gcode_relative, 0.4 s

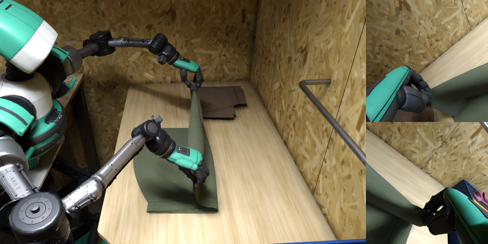R 553 -169 129, 14 -1 -99, 99 -6 14, 0, tips 16 46 121, 20 61 125, 4 59 125, -12 54 122, -27 57 109. L 578 247 220, 14 -1 -99, -99 6 -14, 0, tips 15 -46 121, 17 -60 126, 4 -57 125, -12 -52 122, -28 -55 109. Base. Camera 505 -848 773, 2 84 -54, 100 -4 -2

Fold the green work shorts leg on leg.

T1 G91 G1 X0.3 Y0.1 Z-1.6
T2 G91 G1 X0.5 Y-0.1 Z-1.9
